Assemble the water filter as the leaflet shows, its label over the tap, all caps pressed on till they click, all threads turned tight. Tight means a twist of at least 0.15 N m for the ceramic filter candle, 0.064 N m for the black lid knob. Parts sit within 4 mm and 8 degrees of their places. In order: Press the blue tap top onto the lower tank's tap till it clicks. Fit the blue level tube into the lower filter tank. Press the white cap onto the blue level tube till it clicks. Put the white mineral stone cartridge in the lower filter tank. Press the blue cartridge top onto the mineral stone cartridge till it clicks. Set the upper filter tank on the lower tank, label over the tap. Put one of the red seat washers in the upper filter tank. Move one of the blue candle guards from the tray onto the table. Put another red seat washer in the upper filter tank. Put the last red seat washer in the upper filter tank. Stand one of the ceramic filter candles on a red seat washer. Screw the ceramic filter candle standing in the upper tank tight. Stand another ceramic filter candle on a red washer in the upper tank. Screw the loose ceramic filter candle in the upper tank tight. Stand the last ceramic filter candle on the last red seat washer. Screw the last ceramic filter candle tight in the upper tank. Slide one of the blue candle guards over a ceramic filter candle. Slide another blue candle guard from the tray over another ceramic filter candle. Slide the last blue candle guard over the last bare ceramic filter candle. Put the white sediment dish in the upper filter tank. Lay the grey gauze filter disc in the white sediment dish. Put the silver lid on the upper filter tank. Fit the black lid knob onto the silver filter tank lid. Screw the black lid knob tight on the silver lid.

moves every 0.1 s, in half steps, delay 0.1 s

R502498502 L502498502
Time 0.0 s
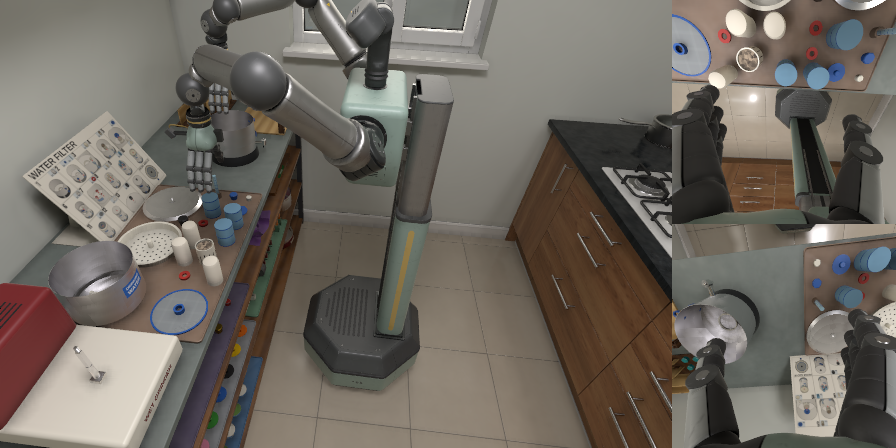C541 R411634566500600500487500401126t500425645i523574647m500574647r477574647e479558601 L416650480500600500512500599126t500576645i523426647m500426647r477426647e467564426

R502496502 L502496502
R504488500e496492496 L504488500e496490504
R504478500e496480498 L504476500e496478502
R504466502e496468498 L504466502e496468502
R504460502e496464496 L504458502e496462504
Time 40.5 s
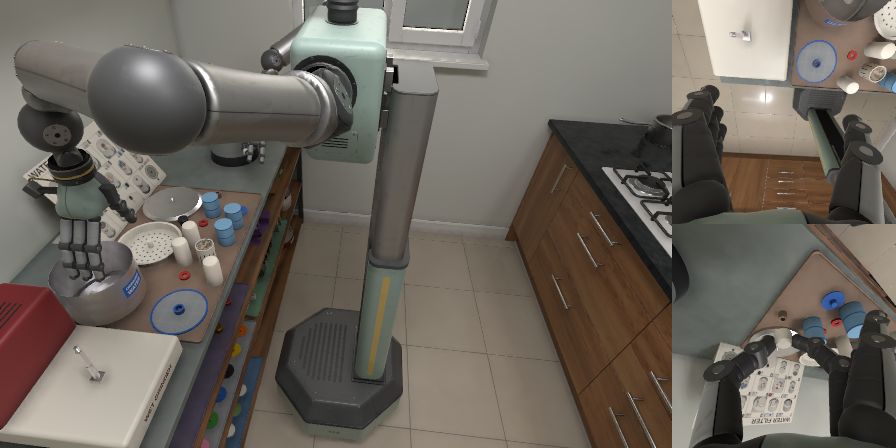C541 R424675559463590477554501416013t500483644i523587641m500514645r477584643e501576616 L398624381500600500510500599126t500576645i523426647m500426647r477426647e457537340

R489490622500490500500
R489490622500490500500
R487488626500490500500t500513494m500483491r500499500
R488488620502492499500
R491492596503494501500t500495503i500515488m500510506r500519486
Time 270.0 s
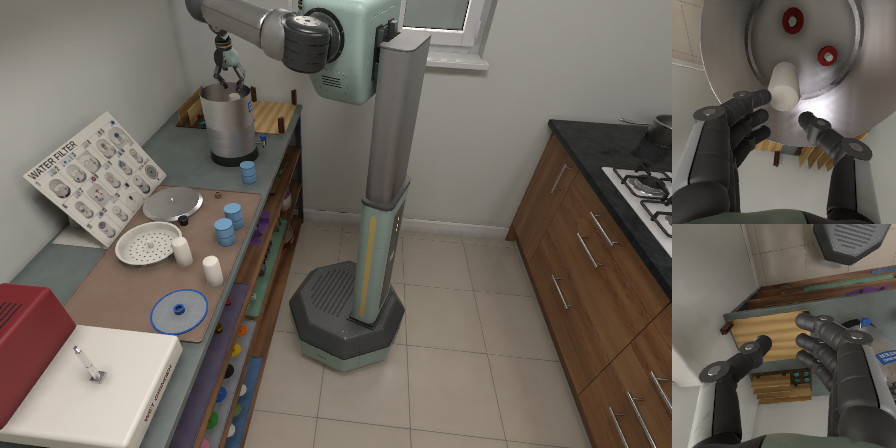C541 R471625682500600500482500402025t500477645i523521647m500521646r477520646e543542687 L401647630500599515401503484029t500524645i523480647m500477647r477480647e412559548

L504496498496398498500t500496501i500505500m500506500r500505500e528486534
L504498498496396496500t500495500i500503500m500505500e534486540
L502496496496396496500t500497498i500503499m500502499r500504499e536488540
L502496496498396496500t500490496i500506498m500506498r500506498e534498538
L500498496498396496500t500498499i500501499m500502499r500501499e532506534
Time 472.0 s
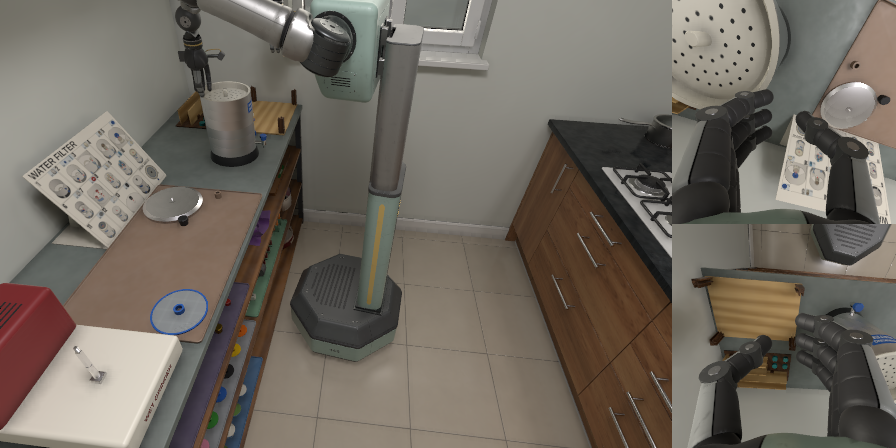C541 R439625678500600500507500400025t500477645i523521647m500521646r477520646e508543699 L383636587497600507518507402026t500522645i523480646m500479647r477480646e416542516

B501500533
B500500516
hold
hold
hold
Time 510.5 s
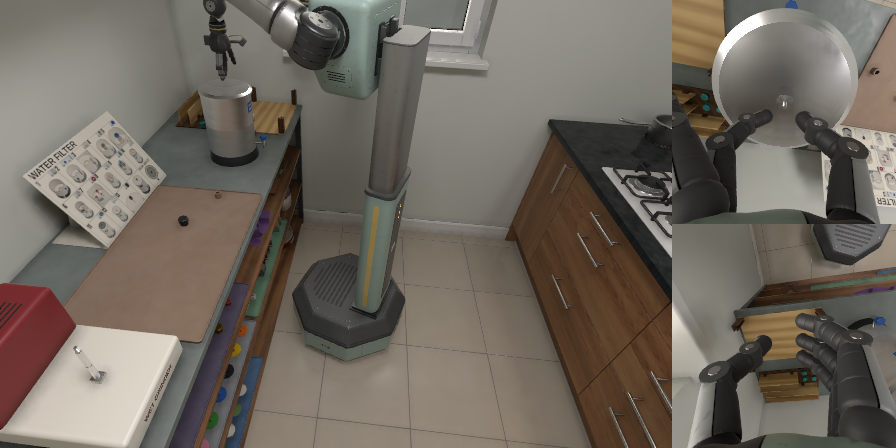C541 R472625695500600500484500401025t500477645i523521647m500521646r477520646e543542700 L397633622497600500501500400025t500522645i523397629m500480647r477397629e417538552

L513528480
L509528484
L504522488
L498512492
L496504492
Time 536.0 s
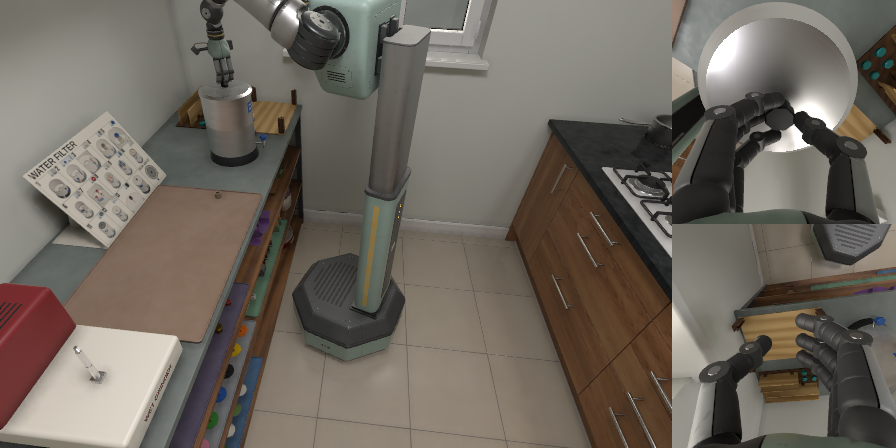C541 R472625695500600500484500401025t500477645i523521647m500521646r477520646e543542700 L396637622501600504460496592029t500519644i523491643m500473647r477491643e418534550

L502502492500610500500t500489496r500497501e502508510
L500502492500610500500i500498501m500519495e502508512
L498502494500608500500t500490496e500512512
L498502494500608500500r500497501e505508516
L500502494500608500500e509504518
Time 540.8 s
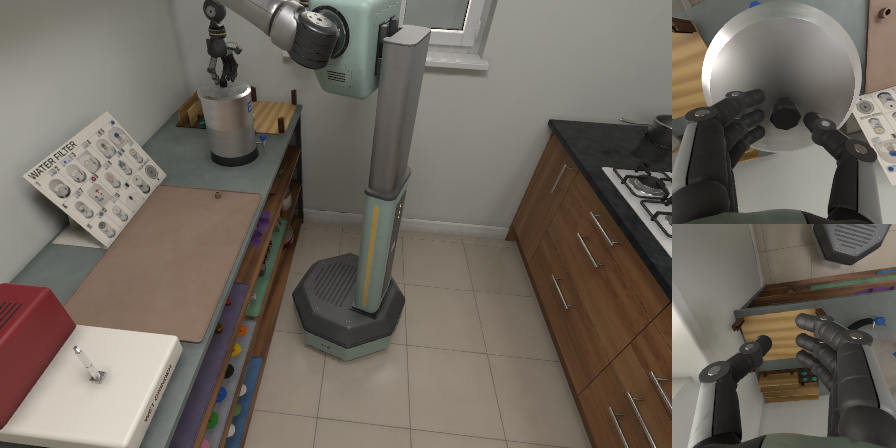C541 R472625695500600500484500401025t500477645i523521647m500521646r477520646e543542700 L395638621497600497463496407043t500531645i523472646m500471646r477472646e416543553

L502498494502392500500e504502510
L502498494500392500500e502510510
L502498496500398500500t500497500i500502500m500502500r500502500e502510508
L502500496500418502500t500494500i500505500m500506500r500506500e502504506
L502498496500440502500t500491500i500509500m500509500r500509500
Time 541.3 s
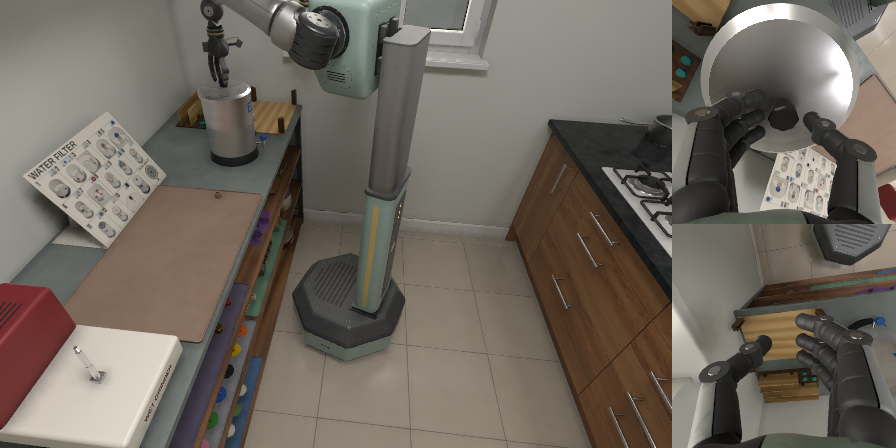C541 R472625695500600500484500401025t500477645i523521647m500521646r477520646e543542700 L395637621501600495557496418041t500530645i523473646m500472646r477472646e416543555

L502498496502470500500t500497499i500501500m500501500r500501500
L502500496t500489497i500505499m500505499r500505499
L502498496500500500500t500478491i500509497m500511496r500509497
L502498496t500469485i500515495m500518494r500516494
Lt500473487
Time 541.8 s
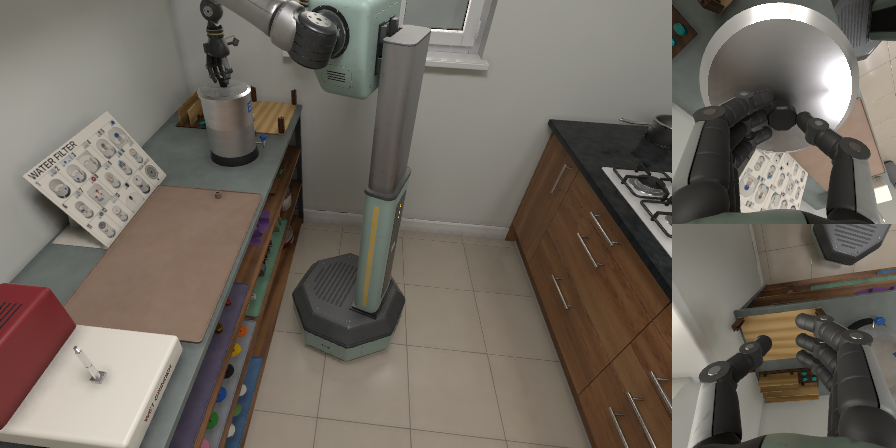C541 R472625695500600500484500401025t500477645i523521647m500521646r477520646e543542700 L395637621502600496572496431029t500521644i523482645m500475646r477483645e416544554

Lt500473487i500510497m500524493r500510497
L498500498m500528491r500506499
L498502498500510500500t500474487
L498502498500536500500i500501500m500529490
L498502498500564500500t500475488i500500501m500528491r500504499e514484511
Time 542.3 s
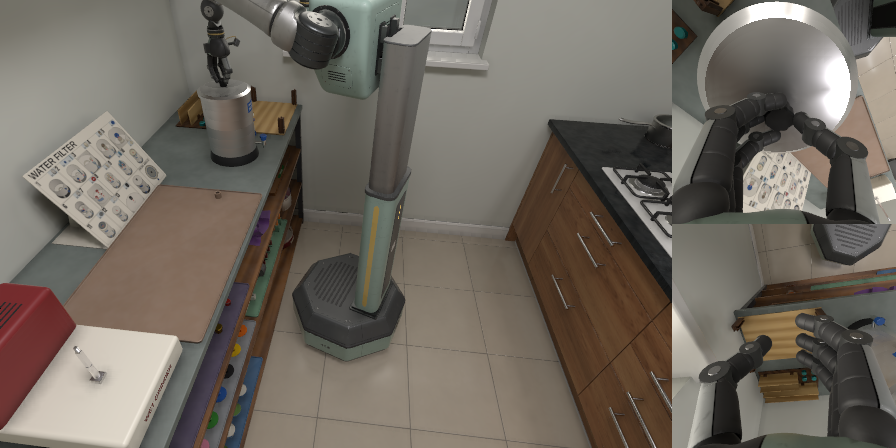C541 R472625695500600500484500401025t500477645i523521647m500521646r477520646e543542700 L396638620501600496568496427028t500518643i523493641m500473647r477490643e416544554

L498502500500588500500
L498502502500604498500t500476489i500499501r500503499
L500502502498610498500t500477490m500527492r500502500
L500502502498610500500t500478490i500498501m500526492
L500502502500610500500t500479491m500525492r500501500
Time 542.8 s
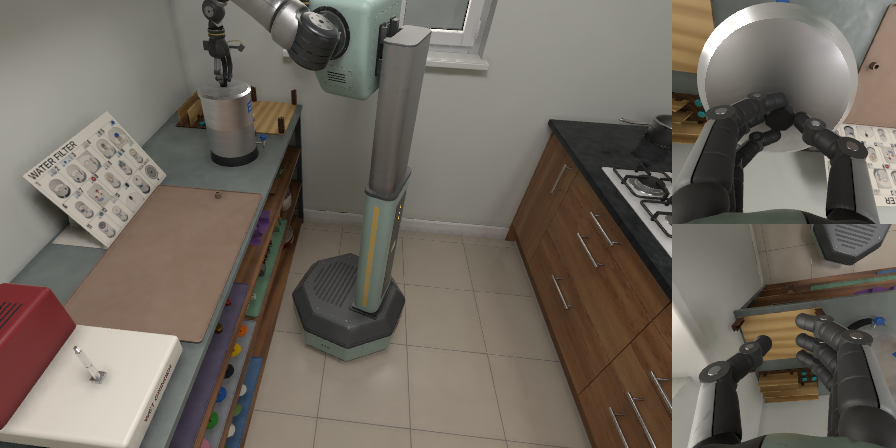C541 R472625695500600500484500401025t500477645i523521647m500521646r477520646e543542700 L395638620497600496487496401028t500519643i523493642m500474647r477491643e419538555

L502502502500612498500t500480491i500497501e506488500
L504502502500610498500t500480492m500524493r500499500e500498500
L504500502500610500500t500481492i500497501m500523493e498498496
L504500500500610500500t500482493e496502496
L504502500498610500500e494508496
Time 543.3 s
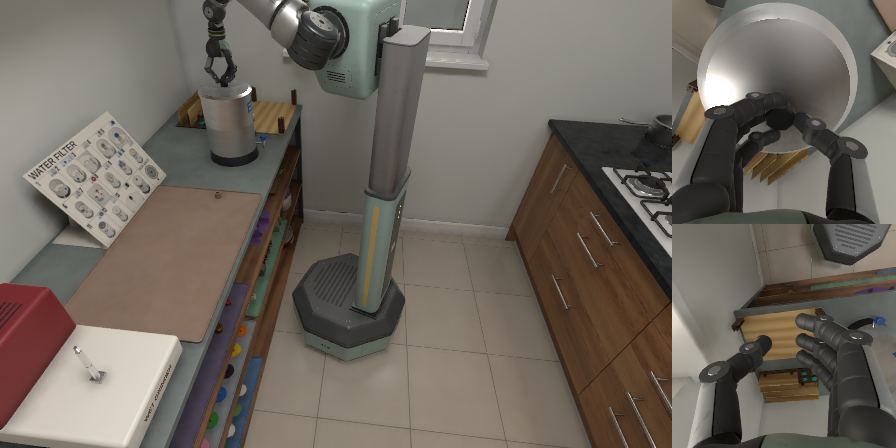C541 R471625695500600500484500401025t500477645i523521647m500521646r477520646e543542700 L395638621496600500408496461028t500519643i523491643m500474647r477490643e420534553

L506502500498612500500
L508502498500612500500i500499500e498500496
L508502496500610500500e492508494
L506502496500610500500e494508498
L506502496500610500500e498504500
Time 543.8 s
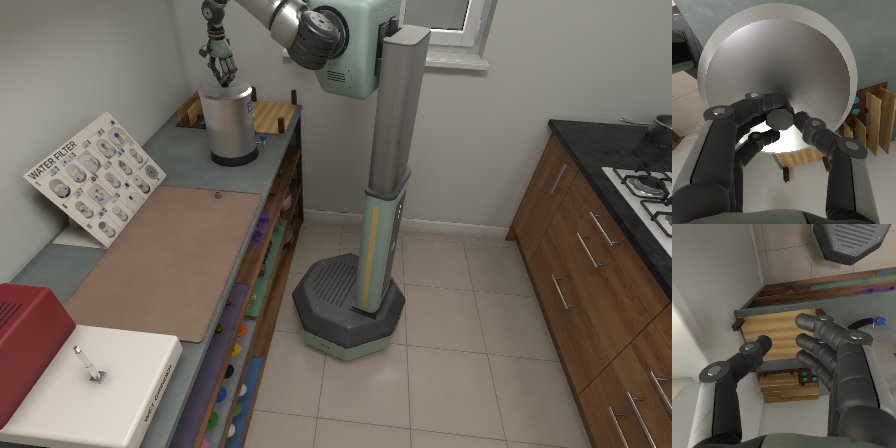C541 R472625696500600500484500401025t500477645i523521647m500521646r477520646e543542700 L395638622498600504420496560028t500519644i523491643m500474647r477490643e419534551

L506500494500608500500i500501500m500524493r500500501e498506502
L504502494498610500500e498510504
L504502494500610500500e500508508
L502502494500612500500e500508510
L500502492500610500500t500484494i500499500m500523493e500510512
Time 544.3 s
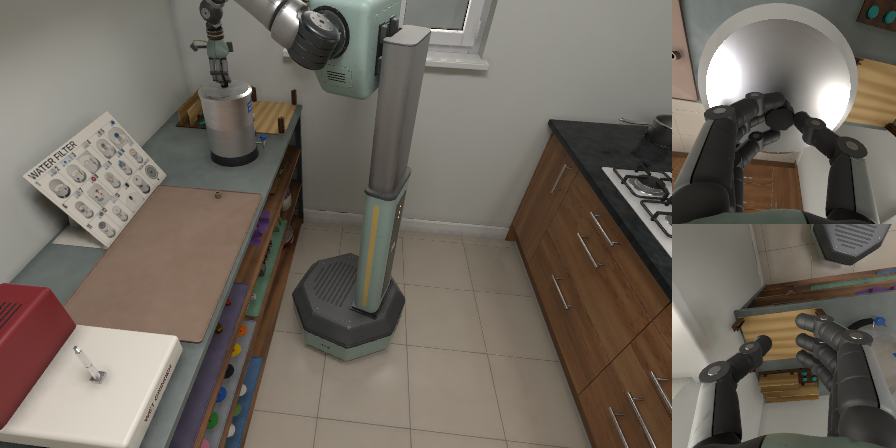C541 R472625695500600500484500401025t500477645i523521647m500521646r477520646e543542700 L396638622502600504510496599028t500519644i523491643m500474647r477490644e418534551

L500502492500608500500r500499500e503510514
L500502492500610500500t500485495e503510514
L500502494500608500500r500498501e511502520
L498502496500602500500
L498502496500584500500i500499501m500522494
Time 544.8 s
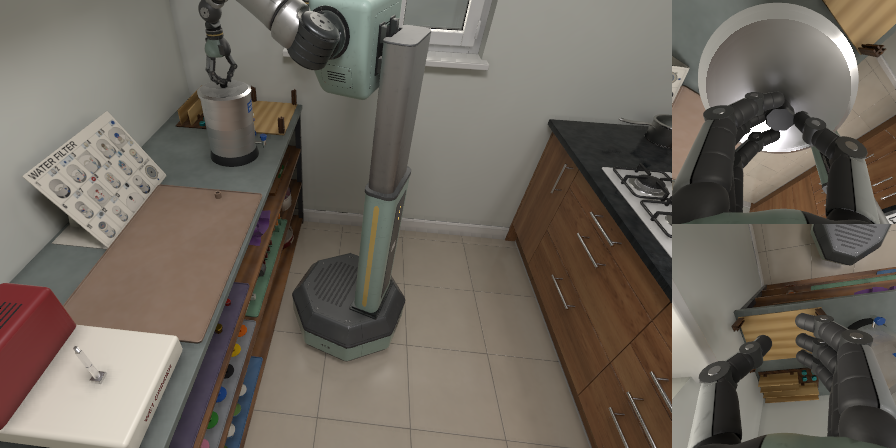C541 R472625695500600500484500401025t500477645i523521647m500521646r477520646e543542700 L396638621504600500590496544028t500519644i523491643m500474647r477490644e420534553

L500502496500562500500t500486495
L500502496500530500500m500521494
L498502496500510500500t500487496m500518495r500498501
Lt500488496i500499500
Lt500489496m500519494r500497501
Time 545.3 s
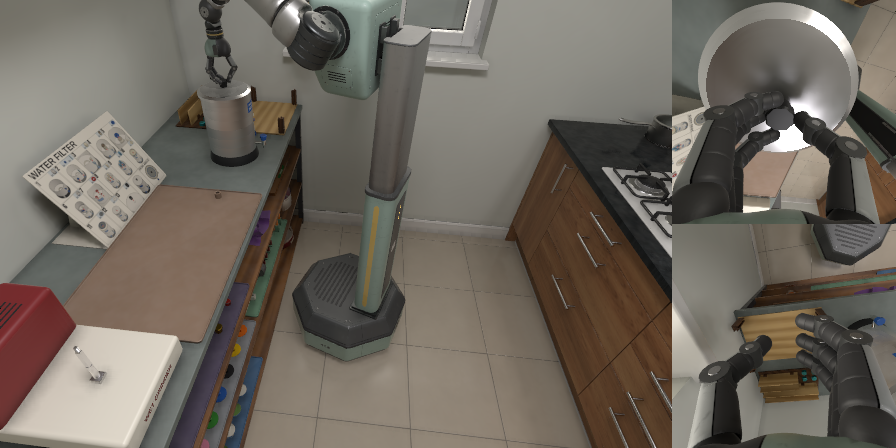C541 R472625695500600500484500401025t500477645i523521647m500521646r477520646e543542700 L396638621504600498600496508029t500520644i523490643m500474647r477489644e423531556

Lt500493498m500512497r500498501
Lt500499500i500501500m500502500r500499500
L500500498t500501500i500500501m500499500
Li500499500
Li500498500m500499500r500498500
Lt500501500i500498500m500499500
Lt500504500i500495501m500496500r500494501
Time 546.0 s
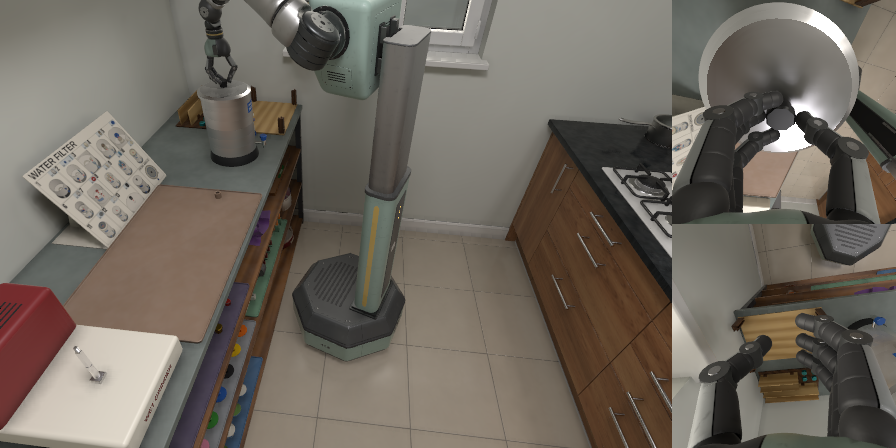C541 R472625695500600500484500401025t500477645i523521647m500521646r477520646e543542700 L396638621504600498600496508032t500522645i523489643m500472647r477489644e423531556

Lt500509500i500487502m500493500r500483502
Li500486502m500495499r500480502
Li500488502m500498499r500485502
Lt500502500m500501499r500495501
L502498496i500496501m500502500r500500501
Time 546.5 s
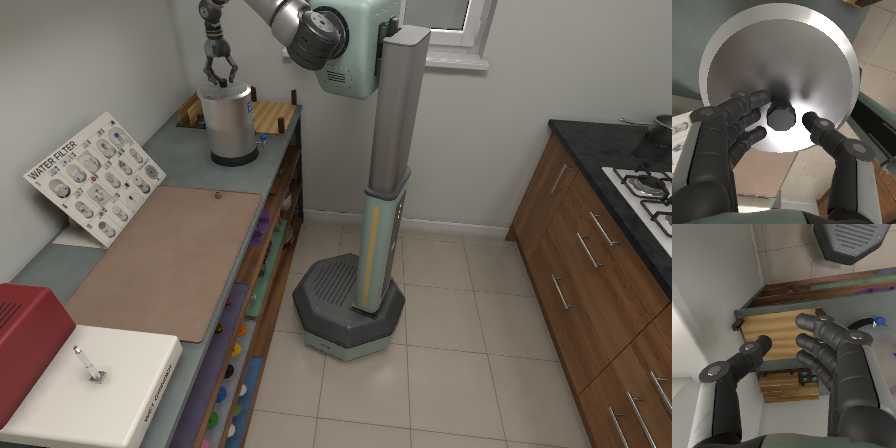C541 R472625695500600500484500401025t500477645i523521647m500521646r477520646e543542700 L396638621504600498600497508045t500530645i523476646m500467647r477472646e423531556

L502498496500490500500m500503500
L502498496500466500500m500503500
L502500496502438500500m500503500
L502498496502414500500
L500498496500400500500
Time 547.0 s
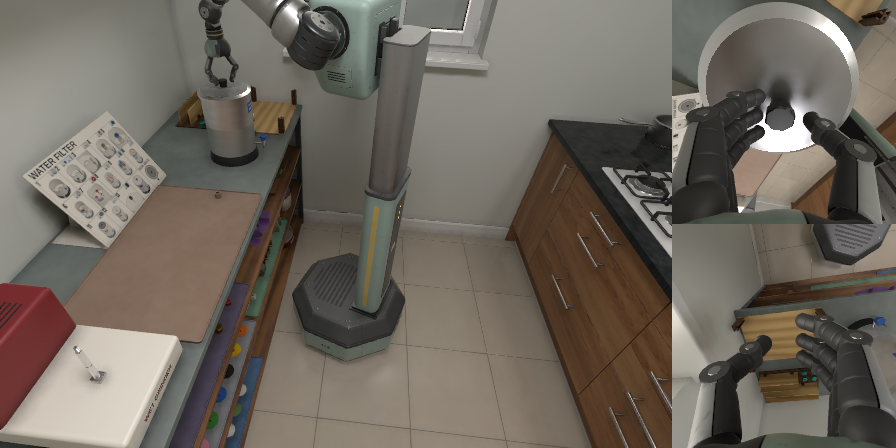C541 R472625695500600500484500401025t500477645i523521647m500521646r477520646e543542700 L396638621504600500594496533043t500530645i523472646m500470647r477471647e421533554

L500498498500394500500
L502500498500396500500
L504498498500396502500
L502498496500394502500
L502500496500394500500
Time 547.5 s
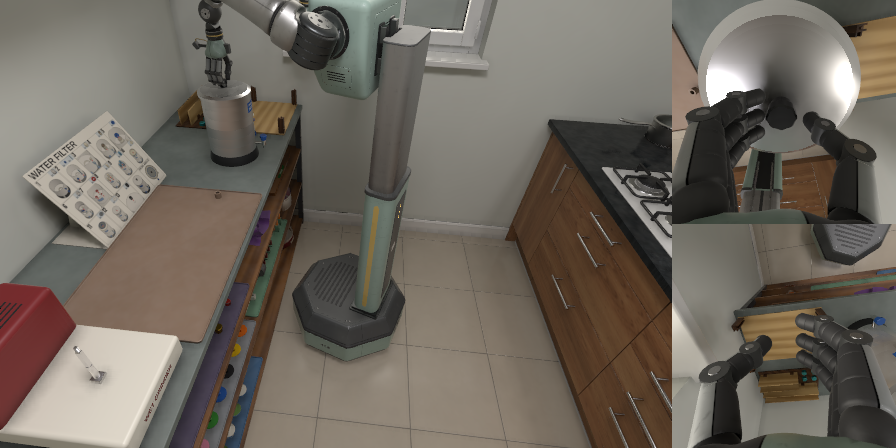C541 R472625695500600500484500401025t500477645i523521647m500521646r477520646e543542700 L396638621502600503525496597042t500530645i523472646m500471647r477471647e415540549

L502500496500396500500
L502498496500396502500e494518502
L502498498500394502500e500508506
L500498498502394500500e504498508
L502498498502396500500e509494514
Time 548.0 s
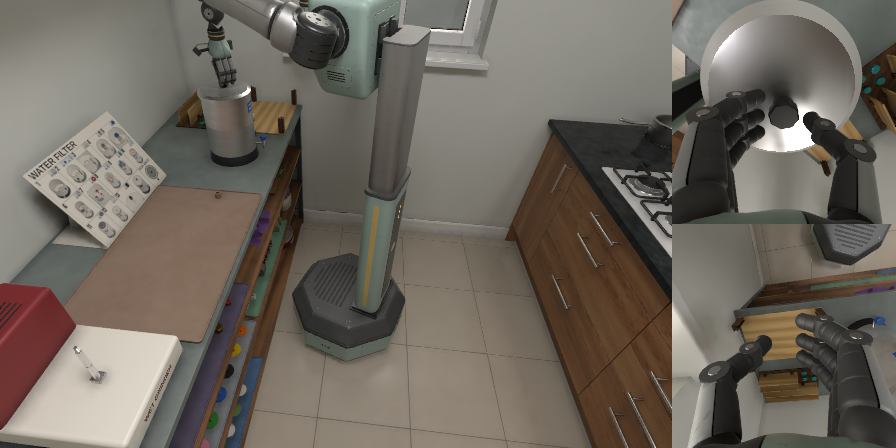C541 R471625695500600500484500401025t500477645i523521647m500521646r477520646e543542700 L395638621498600504431496572042t500530645i523472646m500471647r477471647e412545548

L502498496500394500500e509498516
L502498496500394500500e509500518
L500498496500392502500e511498518
L500498496500402502500t500497500i500503500m500503500r500503500e511498518
L502500496500418500500t500494500i500506500m500506500r500506500e511496516
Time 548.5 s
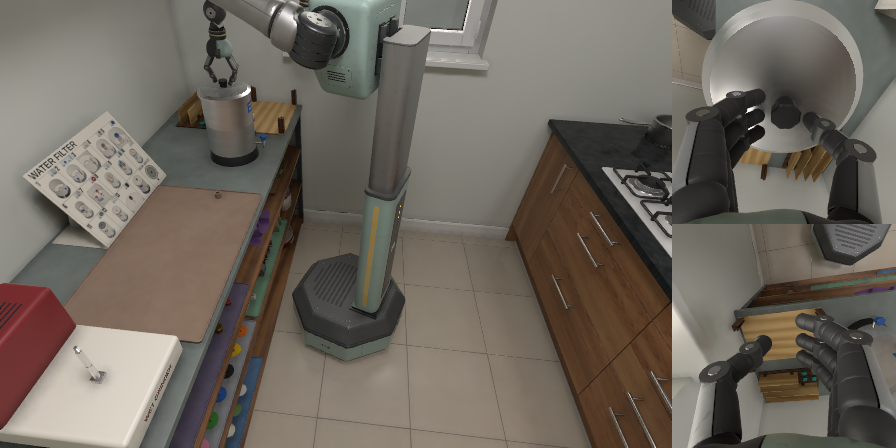C541 R472625695500600500484500401025t500477645i523521647m500521646r477520646e543542700 L395638621496600501402496480042t500530645i523472646m500471647r477471647e414544550

L502498496500440500500t500491500m500509500r500509500
L500498496500470500500t500495500i500505500m500505500r500505500
Lt500501500i500505500m500505500r500505500
Lt500497499i500501500m500502500r500501500
Lt500483494i500506498m500509497r500507498
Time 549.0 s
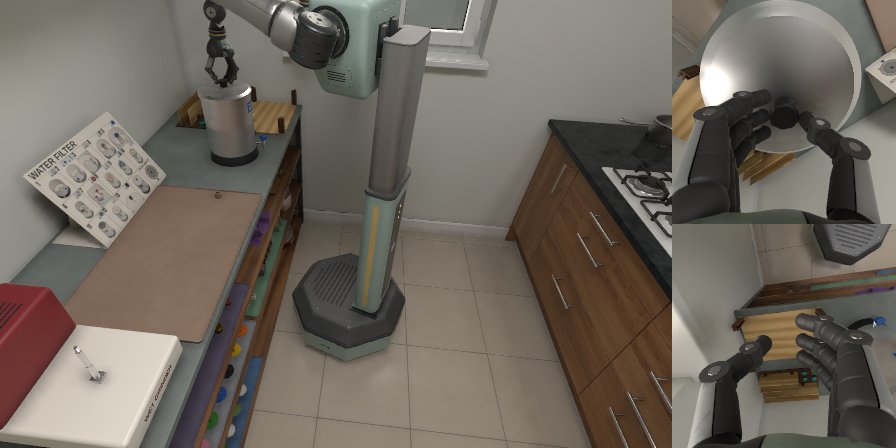C541 R472625695500600500484500401025t500477645i523521647m500521646r477520646e543542700 L395638621496600498421496439032t500526645i523480646m500477647r477480647e415544552

Lt500471488i500512496m500515495r500513495
Lt500467484i500515494m500519493r500516494
L504500498t500471486i500511496m500522493r500511496
L504500498500508502500t500474487m500527491r500506498
L504500498500532502500t500477489i500507498m500526492r500501500
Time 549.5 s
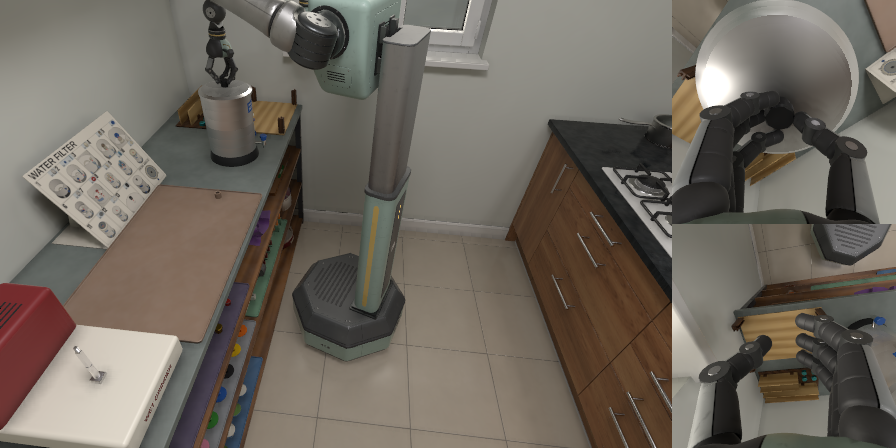C541 R471625695500600500484500401025t500477645i523521647m500521646r477520646e543542700 L395638621496600499420496440028t500518644i523486644m500474647r477495641e415544552

L504500498500558500500t500479490i500506498m500525492r500498501
L504500498500580500500t500481492i500505499m500523493r500497502
L506500496500592500500t500482493r500497502
L506500496500596500500t500483493i500504499
L504500496500598500500t500484494i500503499m500521494r500498501
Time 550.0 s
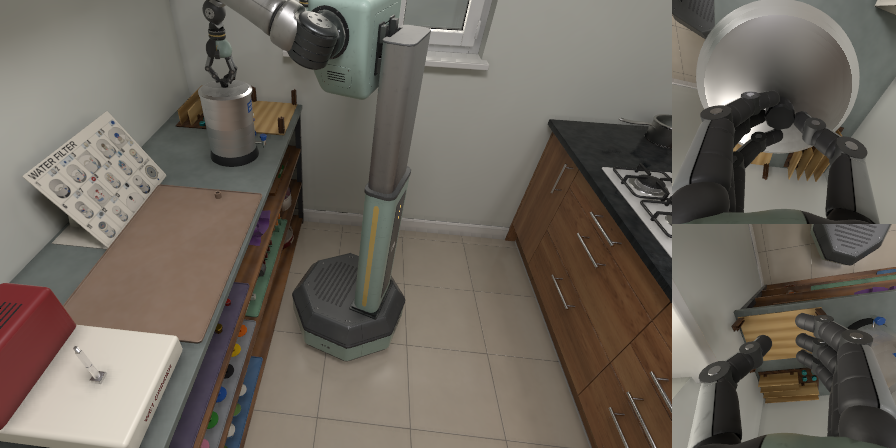C541 R472625695500600500484500401025t500477645i523521647m500521646r477520646e543542700 L395638621497600502400497501028t500519644i523486644m500474647r477493643e415540550

L504500496498598502500t500485494e516476507
L504500494500598502500i500502499m500520494r500498500
L504500494500598500500t500486495m500520495
L502500494500594500500m500519495r500498501e506494506
L500500494500584500500e500504504
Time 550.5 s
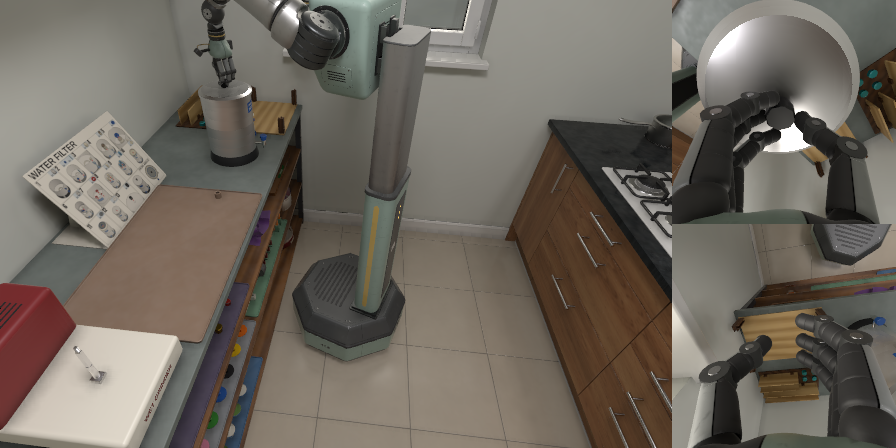C541 R472625695500600500484500401025t500477645i523521647m500521646r477520646e543542700 L396638622499600504441496581028t500520644i523486644m500474647r477491643e418534550

L500500494500578500500e496512504
L500502494500578500500
L500502496500576500500e500508508
L500502496500576500500e498510508
L500502496500574500500e500510508
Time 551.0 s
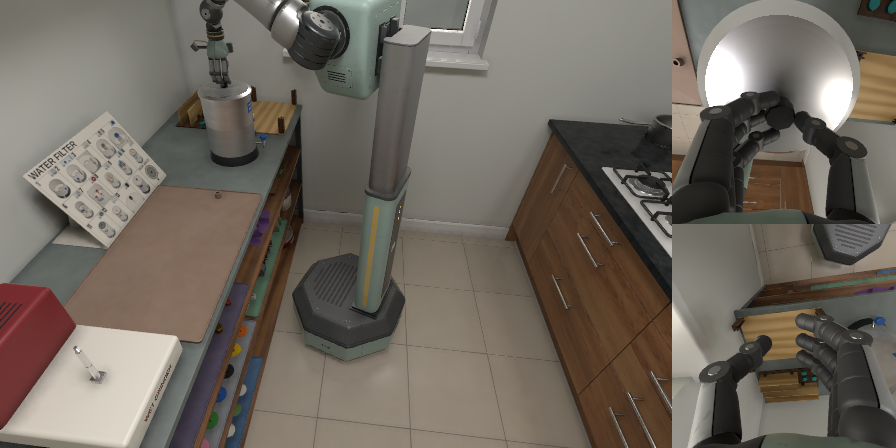C541 R472625695500600500484500401025t500477645i523521647m500521646r477520646e543542700 L396638621502600503512497599028t500520644i523486644m500474647r477489644e418534551

L500502496500576500500t500487496i500502500e500510510
L500502496500576500500
L498504498500576500500e502510512
L500504498500576500500t500488496i500501500m500517496r500499500
L500502498500578498500t500489496m500515496
